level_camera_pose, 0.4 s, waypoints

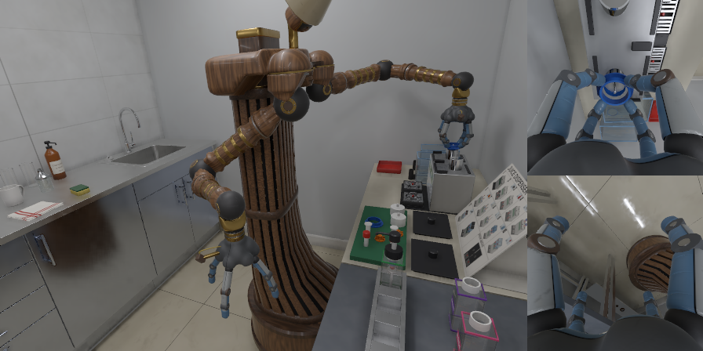R -125 638 723, 0 100 0, 37 0 93, 195, tips 0 -110 179, 109 0 179, 0 109 179, -109 0 179. L 873 428 1344, 0 100 0, -94 0 -33, 54, tips 0 36 178, 38 0 179, -1 -38 179, -38 1 179. Base. Camera 695, -3 36 93, 100 9 0
R469660431500600500537500593195t500500500i500500500m500500500r500500500 L718607586500600500406500467054t500500500i500500500m500500500r500500500 B500500500

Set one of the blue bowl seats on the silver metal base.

L718612586500600500406500467040t500490496i481500492m500518492r519499492
